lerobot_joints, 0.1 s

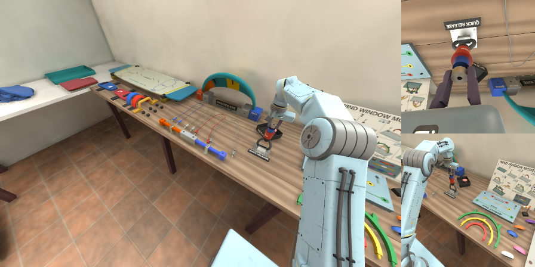R joints -22 45 6 56 -33 94 -7, 643 267 1018, 0 0 -100, -11 99 0, 28. Torso joints 467. Base. Camera 6 234 1459, 58 44 -69, 60 -80 0
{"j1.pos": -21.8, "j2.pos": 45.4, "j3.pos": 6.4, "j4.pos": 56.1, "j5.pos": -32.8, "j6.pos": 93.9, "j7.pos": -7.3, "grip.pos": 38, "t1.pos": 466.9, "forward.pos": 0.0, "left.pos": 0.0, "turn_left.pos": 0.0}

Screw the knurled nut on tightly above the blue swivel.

{"j1.pos": -24.0, "j2.pos": 46.7, "j3.pos": 0.3, "j4.pos": 53.7, "j5.pos": -28.8, "j6.pos": 95.7, "j7.pos": 16.5, "grip.pos": 1, "t1.pos": 466.8, "forward.pos": 0.0, "left.pos": 0.0, "turn_left.pos": 0.0}
